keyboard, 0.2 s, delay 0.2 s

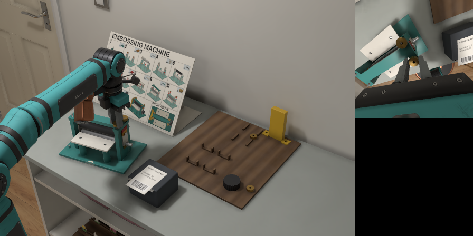R -233 944 1315, 0 100 0, 71 0 -70, 24. Base. Camera 1117, -2 58 81, 100 3 0

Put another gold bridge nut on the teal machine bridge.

> f2 e11 x24
